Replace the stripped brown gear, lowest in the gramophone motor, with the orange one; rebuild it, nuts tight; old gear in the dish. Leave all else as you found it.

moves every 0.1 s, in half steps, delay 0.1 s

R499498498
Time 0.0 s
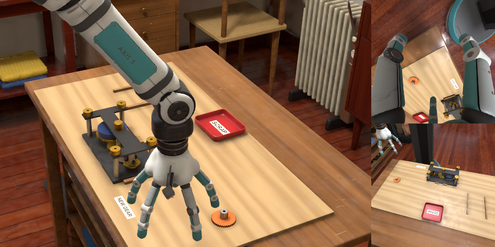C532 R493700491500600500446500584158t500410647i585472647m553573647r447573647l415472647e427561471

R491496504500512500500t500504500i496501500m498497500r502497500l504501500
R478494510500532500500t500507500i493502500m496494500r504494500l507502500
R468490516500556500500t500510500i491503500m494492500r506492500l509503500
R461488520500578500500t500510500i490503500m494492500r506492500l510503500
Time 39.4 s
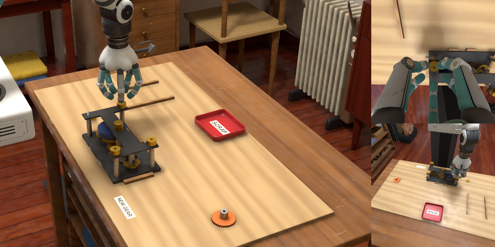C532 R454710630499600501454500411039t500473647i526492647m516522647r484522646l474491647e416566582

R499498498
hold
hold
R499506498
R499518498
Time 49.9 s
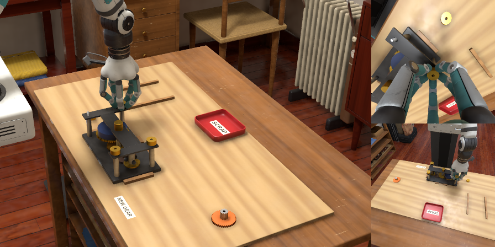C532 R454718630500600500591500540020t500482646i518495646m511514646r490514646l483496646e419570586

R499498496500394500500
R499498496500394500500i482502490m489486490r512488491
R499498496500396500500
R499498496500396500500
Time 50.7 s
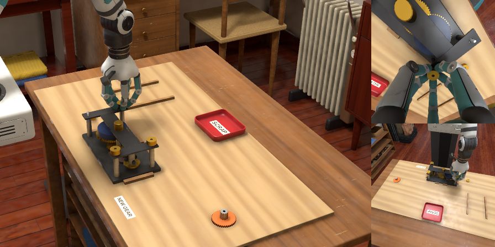C532 R454718630500600500460500592020t500482646i518495646m510514646r490514646l483496646e419570586

R499498496500396500500
R499498496500396500500
R499498496500394500500
R499498496500394500500
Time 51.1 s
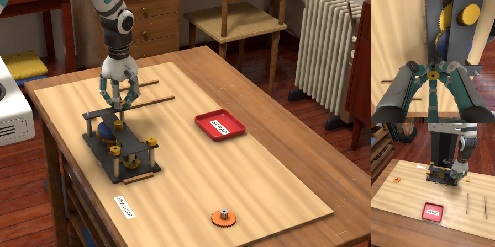C532 R454718630500600500407500537020t500482646i518495646m510514646r490514646l483496646e419570586

R501498496500394500500
R501498496500394500500i483502491m489487490r512488490l517502490
R501498496500404500500t500506497i492501496m495493496r506494496l509501496
R501498496502422501500t500499500i500500501m500499500r501500500l501500500
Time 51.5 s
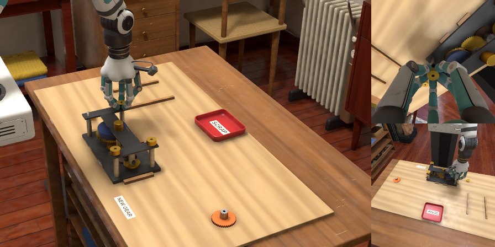C532 R454718630500600500408500461020t500482646i518494646m510514646r489514646l483496646e419570586

R501498496502448501500i501500500m501500500r500501500l499500500
Rm501501500
R501498496501494498500t500500499i501499499r500501499l500500499
Rt500499499m501501499r500501499l499500499
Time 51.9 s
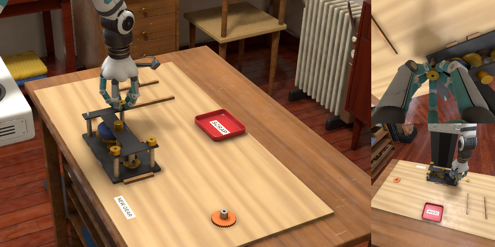C532 R454718630500600500425500434024t500480647i520495647m511516647r488516647l480495647e419570586

R499498498500500500500t500495500i504498500m503504500r498504500l496498500
Rt500495500r498505499l495497499
R501498498500502500500r498504500l496497500
R499498498500524500500t500499500r499502500l499499500
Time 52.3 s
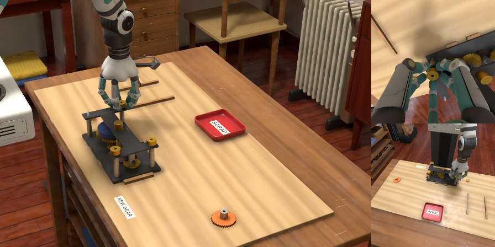C532 R454718630500600500425500434032t500475646i523493646m514519646r486519646l477493646e419570586

R499498498500554500500m501501500
R499498498500578500500
R501498498500594500500
R501498498500600500500
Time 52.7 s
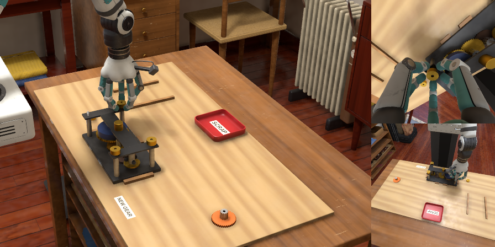C532 R454718630500600500407500464034t500475646i523493646m514520646r485521646l476492646e419570586

R499498498500602500500
R499500498500604500500
R499498498500604500500
R499498498500602500500
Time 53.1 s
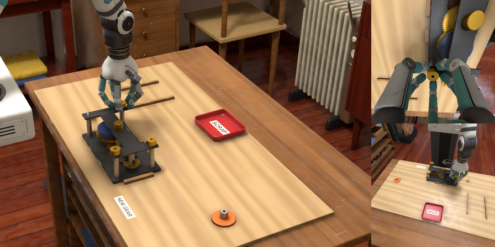C532 R454718630500600500412500547034t500475646i523493646m515520646r485521646l476493646e419570586

R499498498500604500500
R501498498500606500500
R501498498500608500500
R499498498500608500500
